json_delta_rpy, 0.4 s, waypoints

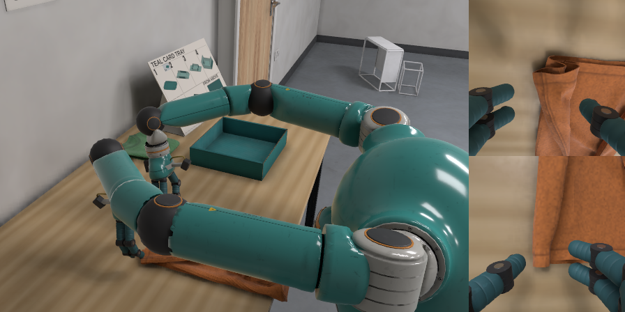R 571 -126 864, -25 10 -96, 0 99 11, 39, tips 0 -28 146, 12 28 147, -12 28 147. L 572 31 870, -24 -8 -97, 0 -100 8, 59, tips 0 39 146, 12 -38 147, -12 -38 147. Base. Camera 157 741 1548, 24 -84 -48, -96 -29 3

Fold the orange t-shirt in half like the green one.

{"right": {"position": {"x": -2.8, "y": -2.2, "z": -44.3}, "rotation": {"roll": 0.8, "pitch": -1.7, "yaw": -0.3}, "grip": 0.27, "thumb": {"thumb_x": 0.0, "thumb_y": 2.5, "thumb_z": 0.0}, "index": {"index_x": 0.0, "index_y": -2.5, "index_z": 0.0}, "middle": {"middle_x": 0.0, "middle_y": -2.5, "middle_z": 0.0}}, "left": {"position": {"x": -1.1, "y": -14.2, "z": -49.2}, "rotation": {"roll": 3.1, "pitch": -2.2, "yaw": -0.1}, "grip": 0.48, "thumb": {"thumb_x": 0.0, "thumb_y": -0.2, "thumb_z": 0.0}, "index": {"index_x": 0.0, "index_y": -0.4, "index_z": 0.0}, "middle": {"middle_x": 0.0, "middle_y": 0.5, "middle_z": 0.0}}, "base": {"forward": -0.1, "left": -0.2, "turn_left": 0.0}}
